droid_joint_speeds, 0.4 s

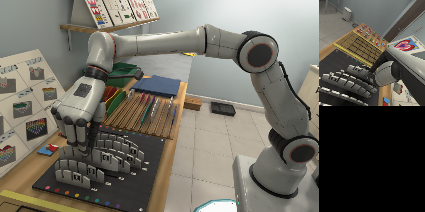R joints -10 33 68 16 88 -115, 669 265 921, 0 6 -100, 2 100 6, 0, tips 21 56 176, 23 76 178, 9 64 89, -15 61 80, -31 60 72. Torso joints 354. Base. Camera 408 641 1302, 17 -87 -46, -96 -25 12

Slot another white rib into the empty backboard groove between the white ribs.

[0.00, -0.01, 0.01, 0.00, 0.00, 0.00, 1.00, 0.000, 0.000, 0.000, 0.000, 0.000, 0.000, 0.000, 0.000, 0.000, 0.000, 0.000, 0.000, 0.000, 0.000, 0.000, 0.000, 0.000, 0.000, 0.000]
